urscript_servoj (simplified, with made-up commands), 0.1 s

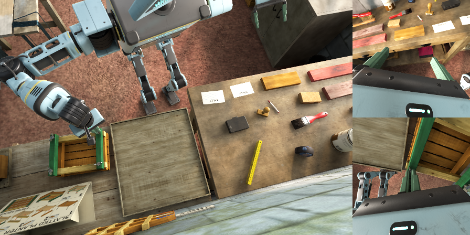R joints 115 86 -72 124 -85 98 25, 390 -421 132, 0 0 -100, 22 -98 0, 2. L joints -7 29 91 137 98 -87 133, 254 520 183, 81 -11 -58, -39 -84 -39, 110. Torso joints 313. Base. Camera 730 -250 964, -28 17 -94, 44 90 3
right: servoj([2.0063, 1.5066, -1.2566, 2.1565, -1.4868, 1.7145, 0.4355])
right: rq_move(249)
left: servoj([-0.1201, 0.5057, 1.5836, 2.3916, 1.7065, -1.5268, 2.3206])
left: rq_move(0)
set_torso([0.313])
set_base([0.000, 0.000, 0.0000])

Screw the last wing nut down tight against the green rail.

right: servoj([1.9838, 1.4914, -1.2327, 2.1466, -1.4906, 1.7393, 0.9302])
right: rq_move(255)
set_base([0.000, 0.000, -0.0001])
